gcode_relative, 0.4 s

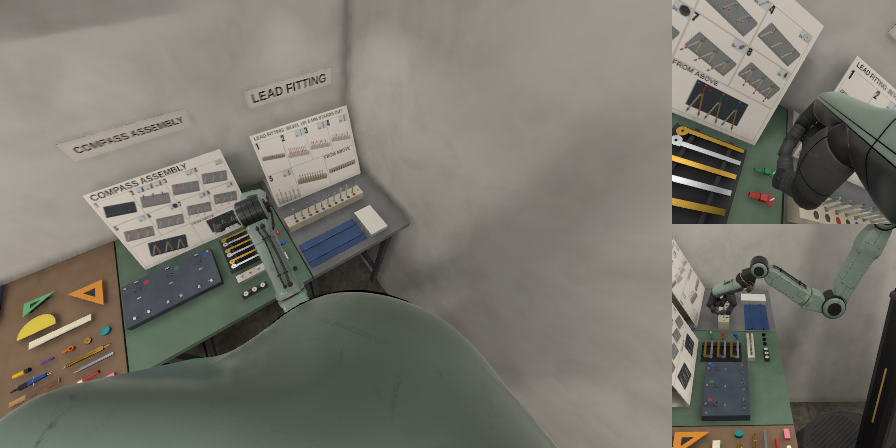R 511 415 925, 8 8 -99, 83 54 11, 0, tips 22 47 128, 25 63 131, 8 53 78, -13 50 70. Base. Head 14 56. Camera 99 18 1628, 54 14 -83, 25 -97 0

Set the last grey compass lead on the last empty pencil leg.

G91 G1 X-0.7 Y0.3 Z13.4
